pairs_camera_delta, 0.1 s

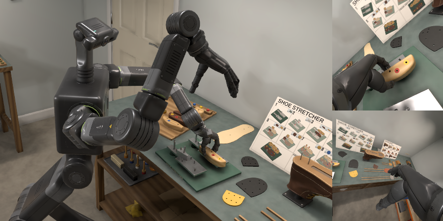R 136 -60 1067, -6 88 47, 100 3 7, 96, tips 15 -12 123, 21 106 124, 4 106 125, -13 107 122, -28 104 102. L 199 191 1679, -3 89 45, -84 22 -50, 36, tips 15 -22 124, 23 -72 125, 7 -73 125, -10 -42 56, -22 -42 51. Base. Camera 1022, 6 -88 -47

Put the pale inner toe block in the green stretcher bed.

R: position x=+0 y=+0 z=+0 rotation rx=-0.1 ry=+0.0 rz=+0.0 thumb thumb_x=+0 thumb_y=+0 thumb_z=+0 | L: position x=+0 y=+0 z=+0 grip=-15 thumb thumb_x=+3 thumb_y=-27 thumb_z=-8 index index_x=+0 index_y=+15 index_z=-3 middle middle_x=+0 middle_y=+12 middle_z=-4 ring ring_x=+0 ring_y=-1 ring_z=-1 little little_x=+1 little_y=+1 little_z=+0 | base forward=+0 left=+0 turn_left=+0.0
